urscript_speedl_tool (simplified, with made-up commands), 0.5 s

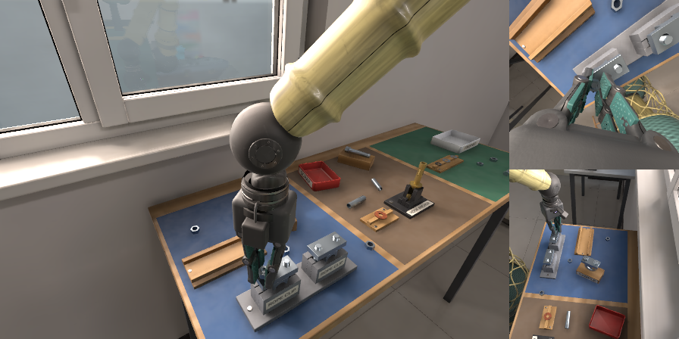R 14 362 293, 1 100 -1, 93 -1 -36, 15. Camera 465, 0 51 86, 100 1 0

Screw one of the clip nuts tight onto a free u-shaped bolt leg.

speedl(in_tool([-0.001, 0.000, 0.000, 0.00, 0.01, -0.43]), a=5)
rq_move(190)
